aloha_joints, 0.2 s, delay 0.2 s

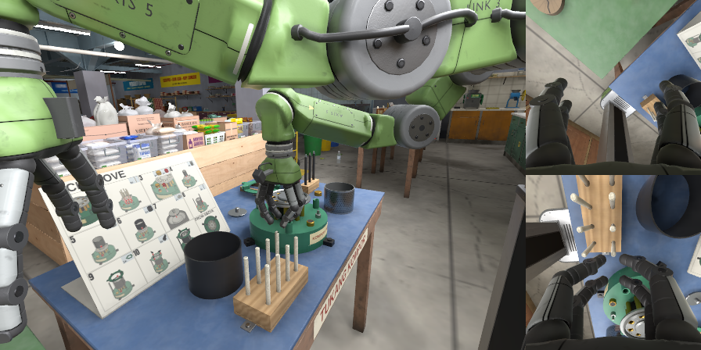R joints -40 -10 37 80 129 136 171, 376 47 917, 0 0 -100, 100 -4 0, 18, tips 18 -17 147, 18 16 147, -18 16 147, -18 -16 147. L joints 42 -21 90 43 121 146 -151, 383 472 1059, 0 0 -100, 64 -77 0, 126, tips 18 74 147, 18 -74 147, -18 -74 147, -18 74 147. Torso joints 829. Base. Camera 111 544 1186, 51 -82 -28, -85 -52 -4
[0.738, -0.365, 1.565, 0.755, 2.120, 2.551, -2.637, 1.00, 0.018, 0.074, 0.147, 0.018, -0.074, 0.147, -0.018, -0.074, 0.147, -0.018, 0.074, 0.147, -0.690, -0.174, 0.639, 1.396, 2.255, 2.368, 2.986, 0.14, 0.018, -0.017, 0.147, 0.018, 0.016, 0.147, -0.018, 0.016, 0.147, -0.018, -0.016, 0.147, 0.829, 0.000, 0.000, 0.000]

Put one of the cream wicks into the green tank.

[0.737, -0.362, 1.562, 0.753, 2.121, 2.550, -2.636, 1.00, 0.018, 0.074, 0.147, 0.018, -0.074, 0.147, -0.018, -0.074, 0.147, -0.018, 0.074, 0.147, -0.687, -0.143, 0.563, 1.402, 2.303, 2.297, 3.031, 0.14, 0.018, -0.017, 0.147, 0.018, 0.017, 0.147, -0.018, 0.017, 0.147, -0.018, -0.017, 0.147, 0.829, 0.000, 0.000, 0.000]
